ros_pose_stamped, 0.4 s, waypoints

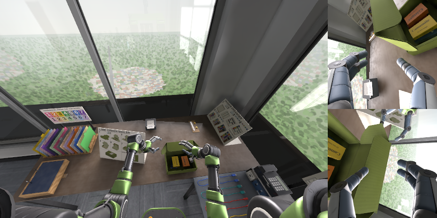R 520 -155 246, 58 70 -41, 27 31 91, 65, tips 0 -41 145, 12 42 147, -12 41 146. L 569 33 213, 46 -72 -51, -62 16 -77, 66, tips 0 42 146, 12 -40 146, -12 -41 146. Base. Camera 117 -2 1030, 73 -2 -69, -2 -100 0
right_pose: {position: {x: 0.5198, y: -0.1546, z: 0.2460}, orientation: {x: 0.288, y: 0.789, z: 0.511, w: 0.184}}
right_gripper: {position: 0.0648}
right_thumb: {thumb_x: 0.0000, thumb_y: -0.0406, thumb_z: 0.1453}
right_index: {index_x: 0.0115, index_y: 0.0415, index_z: 0.1467}
right_middle: {middle_x: -0.0115, middle_y: 0.0411, middle_z: 0.1462}
left_pose: {position: {x: 0.5687, y: 0.0327, z: 0.2130}, orientation: {x: -0.424, y: 0.760, z: -0.492, w: 0.028}}
left_gripper: {position: 0.0658}
left_thumb: {thumb_x: 0.0000, thumb_y: 0.0423, thumb_z: 0.1456}
left_index: {index_x: 0.0115, index_y: -0.0404, index_z: 0.1465}
left_middle: {middle_x: -0.0115, middle_y: -0.0408, middle_z: 0.1465}
base: {forward: 0.0000, left: 0.0000, turn_left: 0.000}

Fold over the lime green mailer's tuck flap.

right_pose: {position: {x: 0.4914, y: -0.2390, z: 0.2531}, orientation: {x: 0.254, y: 0.814, z: 0.508, w: 0.120}}
right_gripper: {position: 0.0666}
right_thumb: {thumb_x: 0.0000, thumb_y: -0.0420, thumb_z: 0.1453}
right_index: {index_x: 0.0115, index_y: 0.0412, index_z: 0.1467}
right_middle: {middle_x: -0.0115, middle_y: 0.0415, middle_z: 0.1467}
left_pose: {position: {x: 0.5679, y: 0.0329, z: 0.2134}, orientation: {x: -0.424, y: 0.760, z: -0.492, w: 0.028}}
left_gripper: {position: 0.0654}
left_thumb: {thumb_x: 0.0000, thumb_y: 0.0422, thumb_z: 0.1456}
left_index: {index_x: 0.0115, index_y: -0.0407, index_z: 0.1465}
left_middle: {middle_x: -0.0115, middle_y: -0.0410, middle_z: 0.1465}
base: {forward: -0.0001, left: 0.0000, turn_left: 0.000}
